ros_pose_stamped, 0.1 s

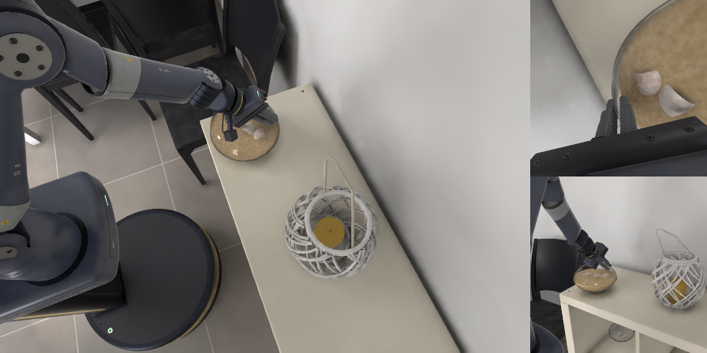R 651 143 91, 65 -13 -75, -73 15 -66, 8. Camera 511 -269 765, 9 36 -93, 93 -36 -5
pose: {position: {x: 0.6508, y: 0.1431, z: 0.0912}, orientation: {x: -0.593, y: 0.723, z: -0.272, w: 0.227}}
gripper: {position: 0.0077}

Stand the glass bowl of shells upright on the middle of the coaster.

pose: {position: {x: 0.6451, y: 0.1415, z: 0.0814}, orientation: {x: -0.595, y: 0.727, z: -0.265, w: 0.219}}
gripper: {position: 0.0000}
